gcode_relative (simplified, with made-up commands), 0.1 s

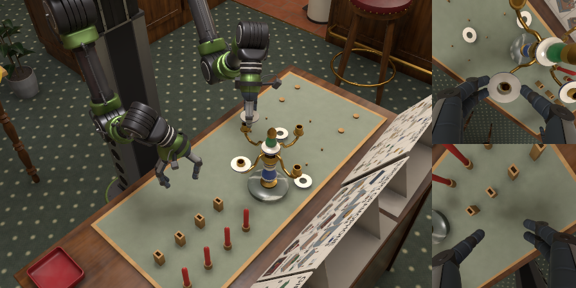R 524 -250 145, 13 -4 -99, -56 -83 -4, 65, tips 0 -42 145, 12 41 146, -12 41 146. L 565 2 245, -1 1 -100, 62 -78 -1, 49, tips 0 35 145, 12 -31 147, -12 -31 146. Base. Camera 1182 -725 1112, -50 48 -72, 72 70 -4

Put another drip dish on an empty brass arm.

T2 G91 G1 X-2.0 Y-2.7 Z-4.1 A0.0 B0.0 C0.0 S34.0
